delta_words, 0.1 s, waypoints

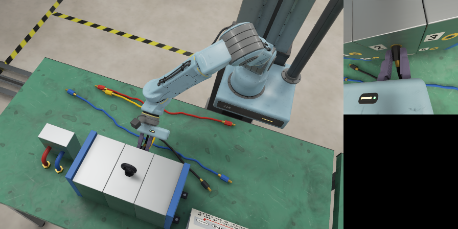R -50 938 436, -27 55 -79, -95 1 33, 17. Base. Camera 1069, 5 85 52, 100 -6 0

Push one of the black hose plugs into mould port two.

R right 0 cw 1 close 17 B500500500
